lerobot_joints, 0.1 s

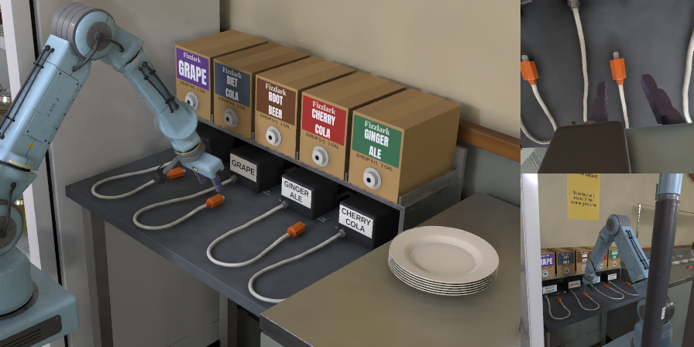R joints -1 33 0 113 7 11 -14, 608 8 72, 42 3 -91, 5 -100 -1, 44. Torso joints 459. Base. Camera -558 -1386 992, 62 64 -45, 72 -69 2
{"j1.pos": -0.7, "j2.pos": 32.7, "j3.pos": -0.4, "j4.pos": 112.8, "j5.pos": 6.8, "j6.pos": 10.9, "j7.pos": -14.2, "grip.pos": 61, "t1.pos": 459.1, "forward.pos": 0.0, "left.pos": 0.0, "turn_left.pos": 0.0}

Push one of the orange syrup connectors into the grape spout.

{"j1.pos": -0.9, "j2.pos": 33.3, "j3.pos": -0.5, "j4.pos": 112.5, "j5.pos": 6.9, "j6.pos": 10.4, "j7.pos": -13.9, "grip.pos": 61, "t1.pos": 459.1, "forward.pos": 0.0, "left.pos": 0.0, "turn_left.pos": 0.0}
